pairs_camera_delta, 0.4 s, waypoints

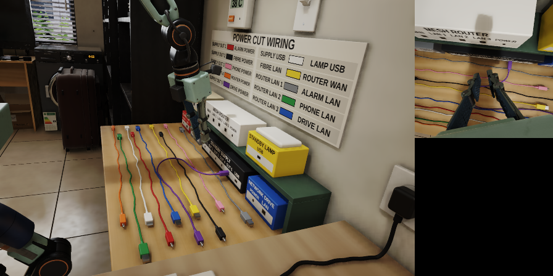R -19 -11 790, 17 82 55, 68 31 -67, 20. Camera 1129, 8 -93 -36

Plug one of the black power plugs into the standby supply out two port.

position x=-64 y=-44 z=+101 rotation rx=+2.1 ry=-24.4 rz=-9.4
